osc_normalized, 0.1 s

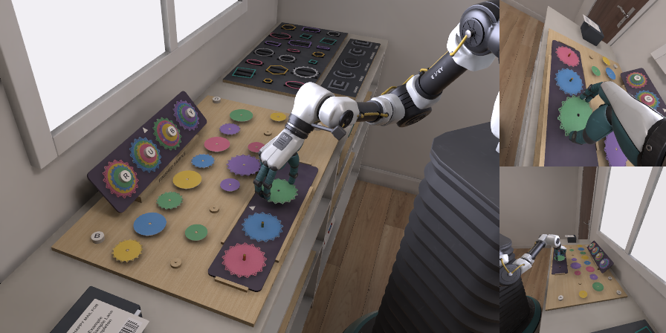R 402 -301 60, 1 1 -100, 96 27 1, 72, tips 14 3 124, 24 89 126, 7 91 125, -10 42 56, -22 42 51. Base. Camera 793 435 756, -31 -73 -61, -93 38 2

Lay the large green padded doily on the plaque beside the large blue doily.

[0.001, 0.000, -0.022, 0.000, 0.000, 0.000, -0.19, 0.000, 0.000, 0.000, 0.000, 0.000, 0.000, 0.000, 0.000, 0.000, 0.000, 0.000, 0.000, 0.000, 0.000, 0.000, 0.000, 0.000, 0.000]
